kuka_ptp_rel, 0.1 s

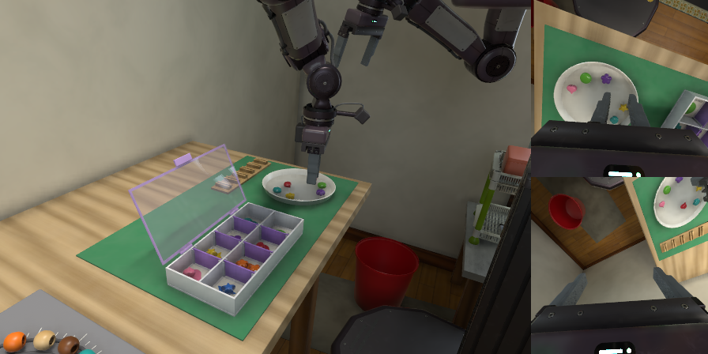R joints 0 13 -34 133 2 -114 49, 377 -74 1066, 26 -4 -96, 26 97 2, 110. L joints 54 47 -98 108 -63 -34 167, 317 186 847, 0 0 -100, -37 93 0, 29. Torso joints 871. Camera -19 819 1169, 54 -73 -42, -79 -61 3

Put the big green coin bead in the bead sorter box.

R: PTP_REL {A1 -0.14, A2 0.13, A3 -0.07, A4 -0.10, A5 -0.01, A6 0.29, A7 0.11}
L: PTP_REL {A1 -0.82, A2 -4.16, A3 0.45, A4 -2.86, A5 -0.84, A6 -0.74, A7 2.78}
SET_torso({t1 1.6})
